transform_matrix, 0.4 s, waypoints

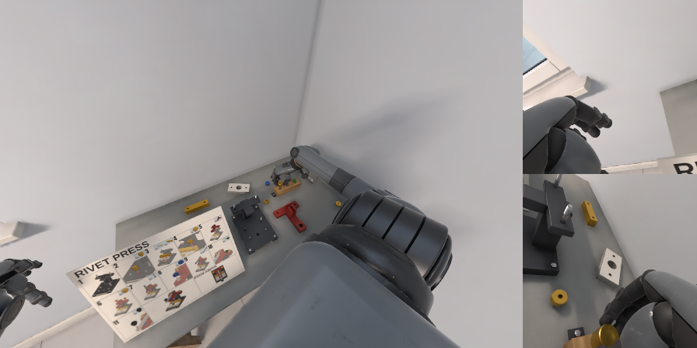R 449 -528 874, 0 0 -100, 85 53 0, 20, tips 17 29 123, 25 66 125, 6 65 125, -14 60 121. L 557 266 1057, 0 -1 -100, -98 -18 0, 96, tips 17 13 122, 29 -106 123, 6 -107 125, -18 -107 121. Base. Head -44 47. Camera 108 -57 1548, 49 -48 -73, -70 -71 0
right matrix: -0.527 0.850 -0.002 0.449 0.850 0.527 -0.005 -0.528 -0.003 -0.004 -1.000 0.874; gripper: 0.020; thumb: 0.017 0.029 0.123; index: 0.025 0.066 0.125; middle: 0.006 0.065 0.125; ring: -0.014 0.060 0.121
left matrix: 0.182 -0.983 0.004 0.557 -0.983 -0.182 -0.014 0.266 0.015 -0.002 -1.000 1.057; gripper: 0.096; thumb: 0.017 0.013 0.122; index: 0.029 -0.106 0.123; middle: 0.006 -0.107 0.125; ring: -0.018 -0.107 0.121
base: 0.000 0.000 0.000
head: -0.774 0.814

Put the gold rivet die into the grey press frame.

right matrix: -0.624 0.782 -0.009 0.420 0.782 0.624 0.000 -0.457 0.005 -0.007 -1.000 0.914; gripper: 0.004; thumb: 0.020 0.048 0.117; index: 0.024 0.052 0.121; middle: 0.006 0.058 0.122; ring: -0.014 0.061 0.121
left matrix: 0.182 -0.983 0.005 0.556 -0.983 -0.182 -0.015 0.267 0.016 -0.002 -1.000 1.058
